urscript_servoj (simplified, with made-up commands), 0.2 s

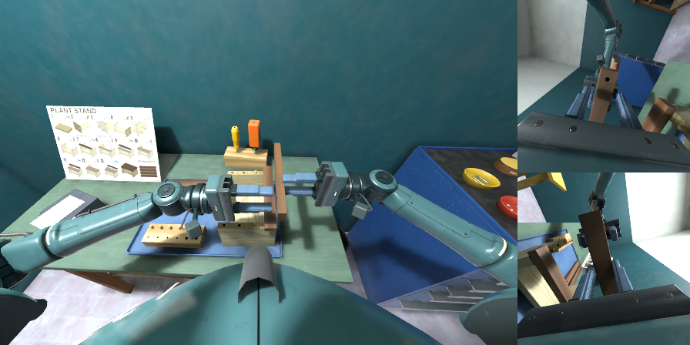R joints 26 54 -42 115 142 -44 7, 378 -67 250, 3 100 -1, 1 1 100, 31. L joints 40 50 -64 122 142 -27 6, 335 -18 251, -2 -100 1, -1 -1 -100, 46. Torso joints 409. Base. Head 0 45. Camera 111 0 560, 71 0 -71, 0 -100 0
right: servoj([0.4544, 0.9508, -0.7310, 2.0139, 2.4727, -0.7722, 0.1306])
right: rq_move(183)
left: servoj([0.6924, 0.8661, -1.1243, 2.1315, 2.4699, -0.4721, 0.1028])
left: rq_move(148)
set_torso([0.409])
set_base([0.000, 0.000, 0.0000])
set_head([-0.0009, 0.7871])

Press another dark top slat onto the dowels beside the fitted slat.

right: servoj([0.6232, 1.0029, -0.8557, 2.0454, 2.3005, -0.7520, 0.3410])
right: rq_move(255)
left: servoj([0.7633, 0.9993, -1.1391, 2.1609, 2.4369, -0.5393, 0.1869])
set_base([0.000, 0.000, 0.0002])
